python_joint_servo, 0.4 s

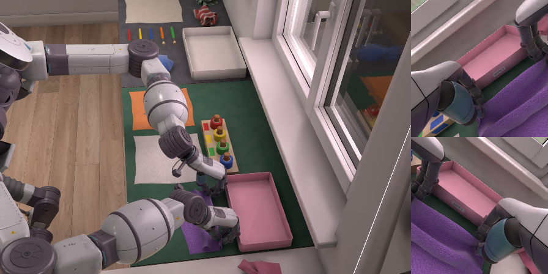R joints 134 61 -110 102 68 -45 40, 822 -320 32, 1 1 -100, 98 21 2, 0, tips 21 50 151, 29 69 154, 6 69 154. L joints 120 16 -91 95 47 -81 83, 804 -137 33, 2 0 -100, -100 0 -2, 0, tips 21 -51 152, 30 -69 154, 6 -68 153. Torso joints 286. Base. Camera 675 -1175 1287, 7 72 -69, 100 -6 4
right.servo_j([2.343, 1.071, -1.912, 1.780, 1.186, -0.786, 0.697])
right.gripper.move(0.000)
right.move_thumb(0.021, 0.050, 0.151)
right.move_index(0.029, 0.069, 0.154)
right.move_middle(0.006, 0.069, 0.154)
left.servo_j([2.098, 0.283, -1.595, 1.659, 0.813, -1.417, 1.447])
left.gripper.move(0.000)
left.move_thumb(0.021, -0.051, 0.152)
left.move_index(0.030, -0.069, 0.154)
left.move_middle(0.006, -0.068, 0.153)
torso.move(0.286)
base.move(0.000, 0.000, 0.000)

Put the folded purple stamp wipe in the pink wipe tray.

right.servo_j([2.378, 1.073, -1.915, 1.785, 1.216, -0.806, 0.681])
right.move_thumb(0.021, 0.051, 0.151)
right.move_index(0.029, 0.068, 0.154)
right.move_middle(0.007, 0.069, 0.154)
left.servo_j([2.120, 0.285, -1.582, 1.665, 0.835, -1.432, 1.439])
left.move_thumb(0.022, -0.060, 0.149)
left.move_index(0.029, -0.063, 0.152)
left.move_middle(0.006, -0.067, 0.153)
torso.move(0.284)
